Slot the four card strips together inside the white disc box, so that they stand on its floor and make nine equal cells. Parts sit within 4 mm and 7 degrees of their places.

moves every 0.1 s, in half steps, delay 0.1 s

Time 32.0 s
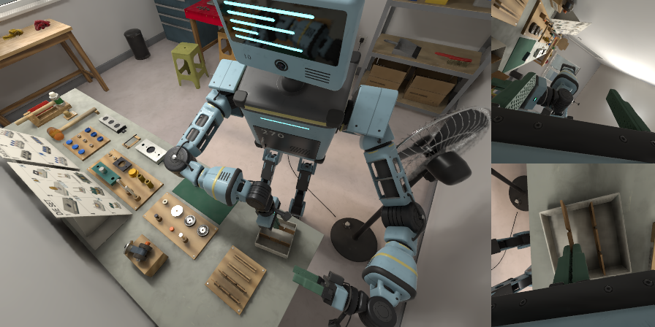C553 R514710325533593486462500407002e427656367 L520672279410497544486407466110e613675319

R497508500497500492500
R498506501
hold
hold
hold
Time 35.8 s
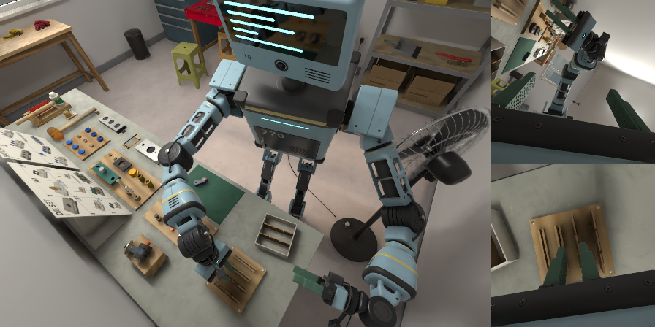C553 R470704279537590475443500418020e425651366 L520672279410497544486407466110e613675319

R499508498
hold
hold
R503514500502502499500
R503528500
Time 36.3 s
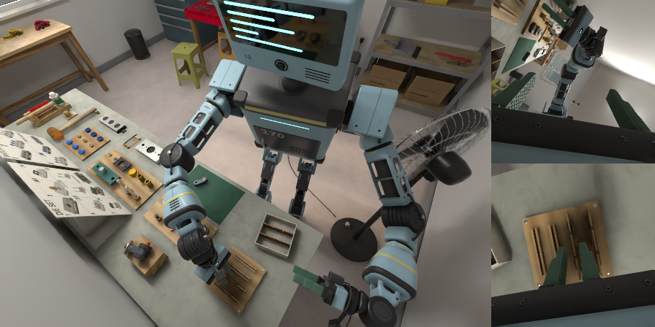C553 R470706279536590474442500418020e426652366 L520672279410497544486407466110e613675319

R501532502
R501530502
R501530502
R500524500
R500514500
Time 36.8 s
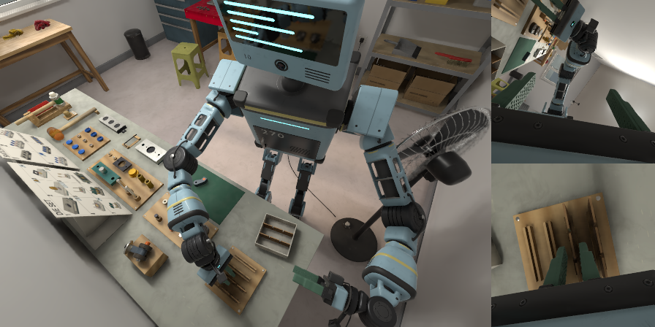C553 R470714279537590475442500419020e428656367 L520672279410497544486407466110e613675319

hold
hold
R500500500500500500480
hold
hold
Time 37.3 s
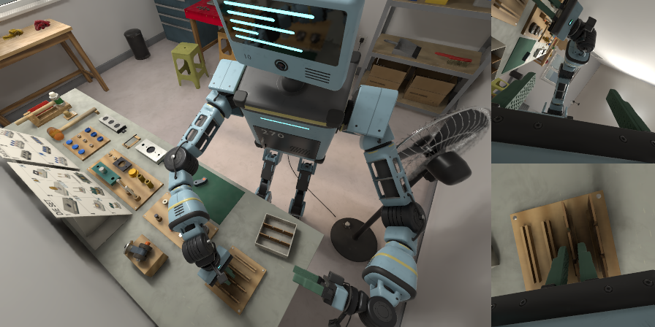C553 R470715279536590474442500419003e428656367 L520672279410497544486407466110e613675319

hold
hold
hold
R500478500
R501454502
R502428503494496499500
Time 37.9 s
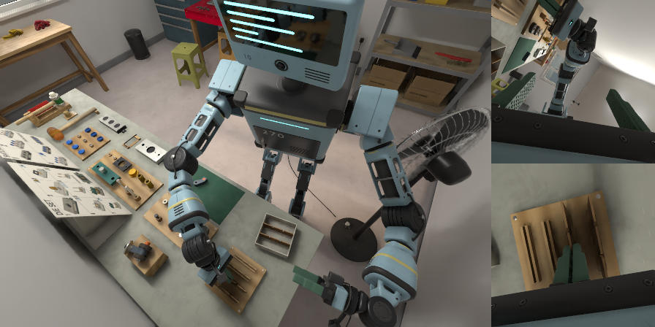C553 R470710279536590475442500418002e426654367 L520672279410497544486407466110e613675319

R502420503486492498500
R505438506478486494500
R507464510471482492500
R507478510470482490500
R507478510470482493500
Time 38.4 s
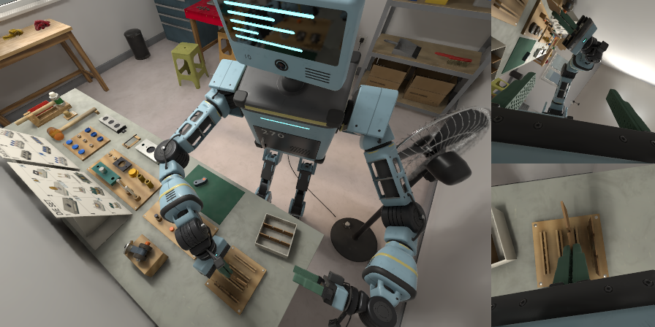C553 R471696281544582463451486414002e417653374 L520672279410497544486407466110e613675319

R510480510470482493500
R510478510468482491500
R508478511468480491500
R507478512470480493500
R508478511470482493500
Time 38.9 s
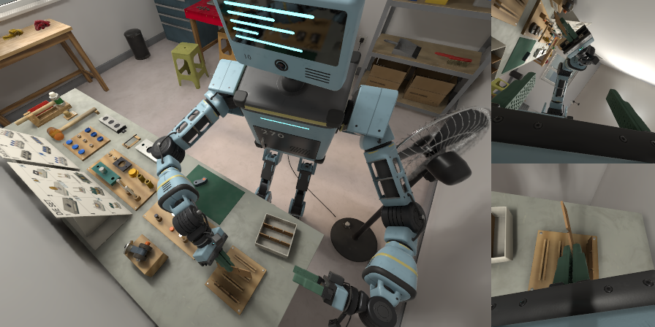C553 R474690284557565450465463414002e411659383 L520672279410497544486407466110e613675319

R510476513470482490500 L500500500500500500460
R510476513470482490500 L492500503500500500460
R508476514470482493500 L484500509500500500460e491510504
R509478516470482493500 L475498514500500500460e483520508
R508478514470482493500 L469498516500500500460e476522508
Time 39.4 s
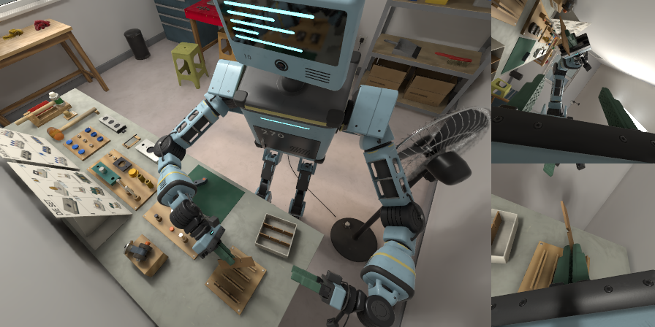C553 R476683288570544445476441423002e409666391 L517672280410497544486407466070e611677320

R509478516470480493500 L460498520500500500460e470522507
R509474516468480491500 L454496522500500500472e471516505
R509478516468482491500 L453498523e474512502
R508476514470482493500 L451496525500502500500e474508499
R509476516470482493500 L451496525e474506499
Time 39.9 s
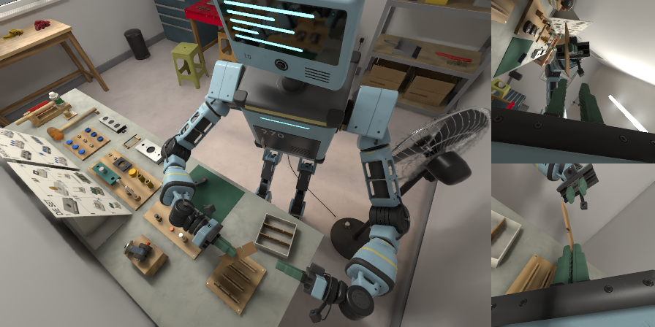C553 R478676293584521449484421441002e413676395 L504671287411497545486407466020e603681321

R508476517468482491500 L454496522e476506498
R508476517470482493500 L460496517e479504499
R508480517471482495500 L466498515e482504499
R508482514476486495500 L477498513e486502501
R504490509484490495500 L483500508501500502500e490502500
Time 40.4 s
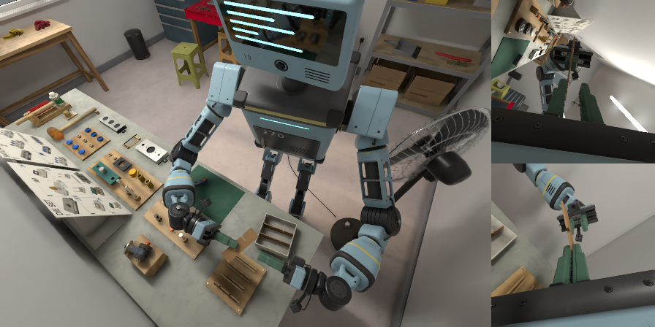C553 R480671297591503459486409461002e418682395 L494670291411497545486407466020e598683320

R502492506 L491498504
hold
hold
hold
L489502508
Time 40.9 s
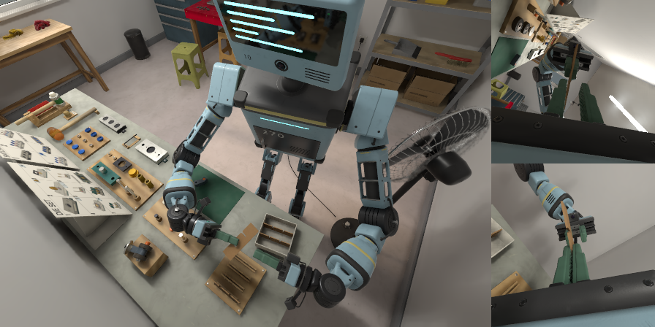C553 R480669298592500462485407465002e419683395 L493670292411496545486407465020e597683320

L478502517
L473502521502502499500
L472502519
L472502516
L475500514
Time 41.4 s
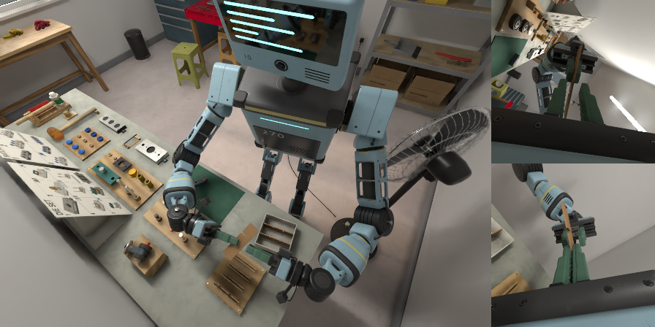C553 R480670298592500462486407465002e419683395 L486671297411497546485407465020e593684321

L477498513
L480498510
L488500507
hold
hold
